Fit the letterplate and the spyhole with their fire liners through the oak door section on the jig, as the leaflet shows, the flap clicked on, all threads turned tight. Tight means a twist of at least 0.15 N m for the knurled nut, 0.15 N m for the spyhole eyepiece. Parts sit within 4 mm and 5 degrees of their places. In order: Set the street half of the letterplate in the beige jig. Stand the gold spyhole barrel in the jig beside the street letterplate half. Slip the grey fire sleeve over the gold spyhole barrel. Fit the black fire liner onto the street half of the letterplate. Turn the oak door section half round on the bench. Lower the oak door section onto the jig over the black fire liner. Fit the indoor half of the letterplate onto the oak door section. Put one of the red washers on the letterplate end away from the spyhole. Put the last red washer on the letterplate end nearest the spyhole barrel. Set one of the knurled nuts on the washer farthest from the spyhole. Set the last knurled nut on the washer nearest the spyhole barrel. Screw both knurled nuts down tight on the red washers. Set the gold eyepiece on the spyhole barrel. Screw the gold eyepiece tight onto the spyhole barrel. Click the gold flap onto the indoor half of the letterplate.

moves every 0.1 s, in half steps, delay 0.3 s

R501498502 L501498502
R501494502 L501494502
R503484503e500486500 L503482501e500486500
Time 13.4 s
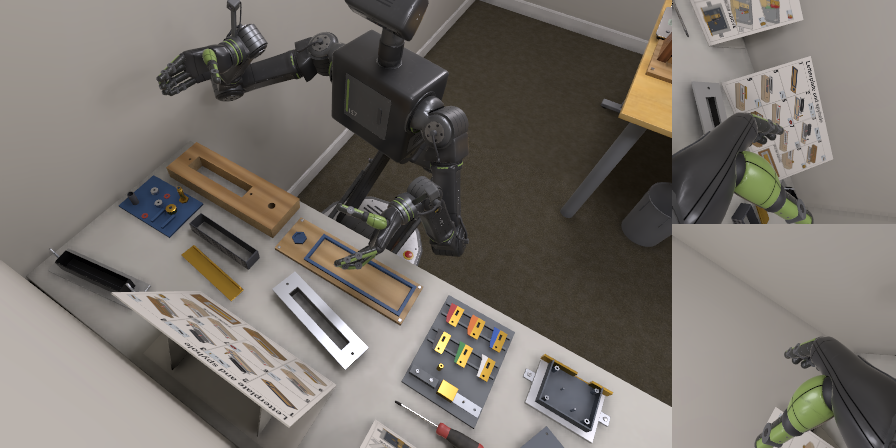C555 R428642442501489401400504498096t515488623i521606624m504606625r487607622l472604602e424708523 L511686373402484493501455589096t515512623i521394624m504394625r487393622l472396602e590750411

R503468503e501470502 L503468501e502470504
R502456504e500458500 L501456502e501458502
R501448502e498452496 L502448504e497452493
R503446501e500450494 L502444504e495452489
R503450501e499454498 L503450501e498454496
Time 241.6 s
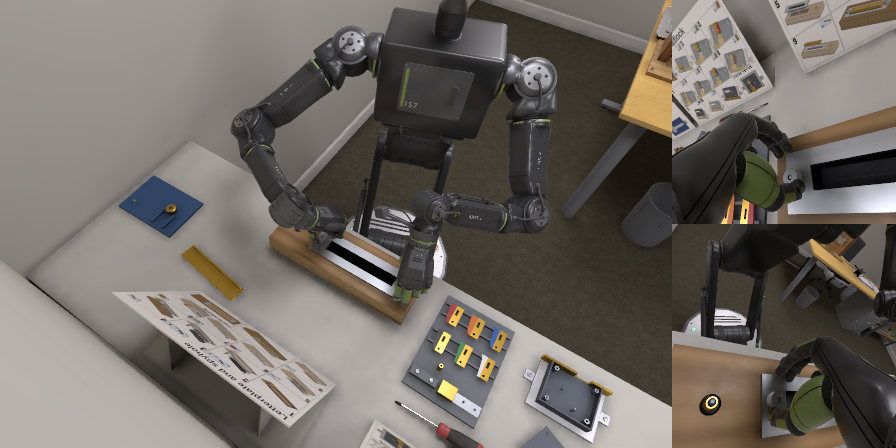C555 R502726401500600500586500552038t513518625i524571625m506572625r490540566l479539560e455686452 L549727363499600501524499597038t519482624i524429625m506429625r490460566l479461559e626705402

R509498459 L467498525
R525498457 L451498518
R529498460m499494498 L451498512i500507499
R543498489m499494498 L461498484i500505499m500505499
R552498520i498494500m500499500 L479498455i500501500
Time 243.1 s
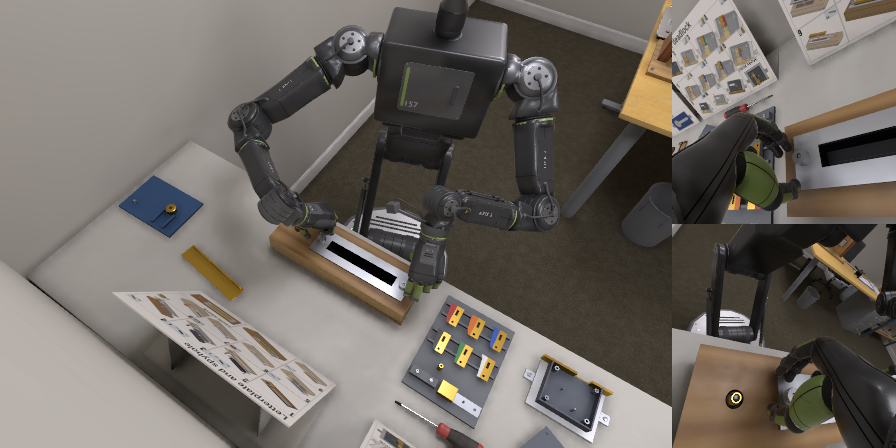C555 R494726400501600500586499551035t515522625i523572626m506572626r490540566l479539560e454684453 L554727369499600501524500597036t514478624i523427625m506428625r490460566l479461559e631706404

R543498489i499496499m499494498 L461500484i500505500m501504499
R550498520i499493499m500499500 L479498455i500501500m501506499
R528498540i500498500 L511494459m500502500
R497496545m500501500 L537496480i500499500
R482496544 L550498490
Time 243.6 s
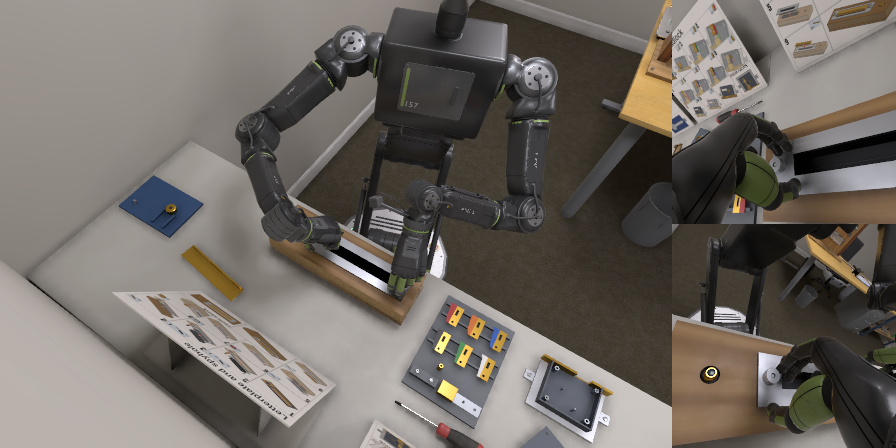C555 R501726392501600500586499552036t515521625i524573626m506571625r490540566l479539560e459685446 L544727369499600501524499597035t515478624i524429625m506427625r490460566l479461559e622706403

R476498540t503503500 L552500494
R462500512 L543500519t494497500e539504505
R454498478 L523500549t497497500e524508510
R477498462 L491500545t499499500
R509498459 L465498525t501500500
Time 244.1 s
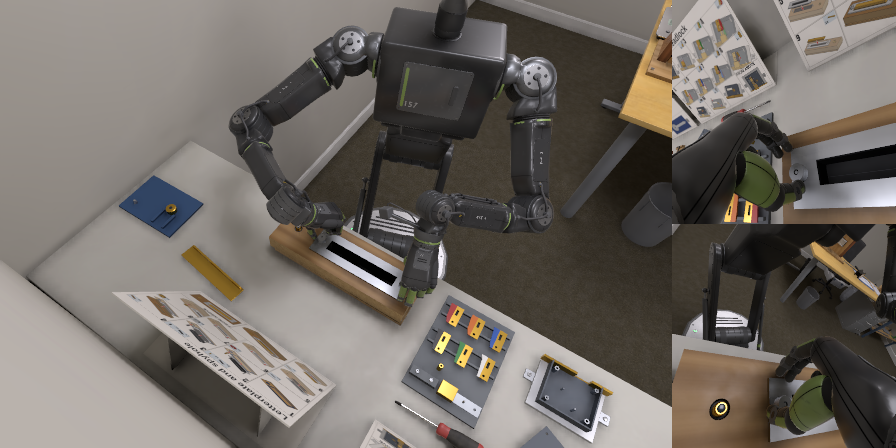C555 R499726403500600500586500552035t515521625i523572626m506572625r490540566l479539560e453685455 L553727363499600501524499597036t516479624i524429625m506429625r490460566l479461559e631705403

R525498457t500499500 L451498518
R528498462m499494499 L449498513i501507499
R541498489i499496499m500495499 L457498485i500506499
R548498521i499494499m500499500 L476498458i500501500
R526498541i500499499 L509496459
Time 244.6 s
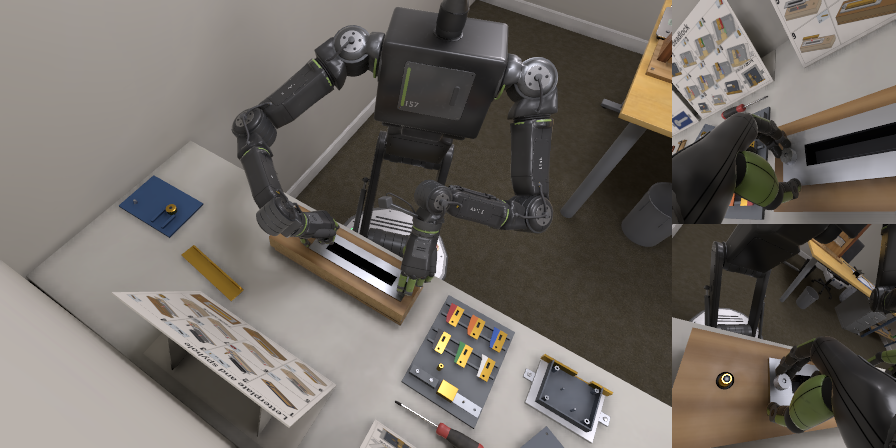C555 R497726394501600501585499552038t515522625i525575626m506575626r490540566l479539560e457684448 L550727370499600501523500597037t515478624i524425626m505427626r490460566l479461559e627706404

R497496545m500501500 L536496478i500499500
R482496544i500501500 L549496488i500499500
R476498540t504503499 L552498494t496499500
R463498511t503504499 L542500522t494496499
R454498478 L523500549e524510510
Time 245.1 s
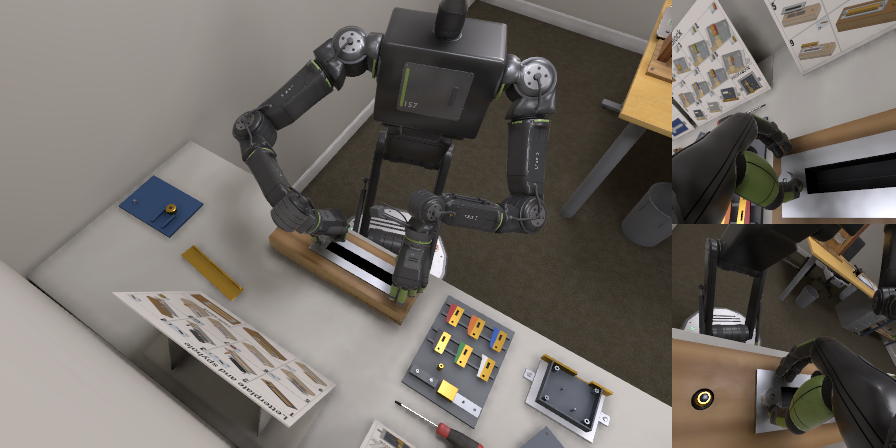C555 R503726398500600500586500552038t512519625i524571625m506571625r490540566l479539560e456686450 L546727363499600501524499597036t518479625i524429625m506428625r490460566l479461559e624704402

R476498462t500500501 L493500544t500499500e495506504
R509498459 L466498523e467500499
R525498457 L451498518i500504500e453500496
R529498460m499494499 L447498513i501508499e453498496
R543498489m499495500 L455498486i500506499
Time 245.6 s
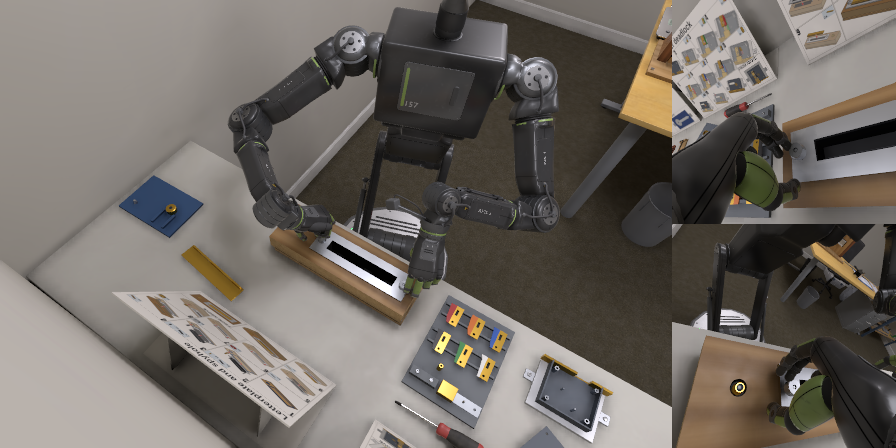C555 R494726399501600501586499552036t516522624i524572625m507574625r490540566l479539560e454684453 L554727369499600500523500597036t514478624i524425626m506429625r490460566l479461559e631706404

R548496521i499495500m500499500 L468498459i500502500
R524498542t500500499i500499500 L507496460i500499500
R495498545 L535496481
R482498544 L550496490
R478498540t503503500 L553498493
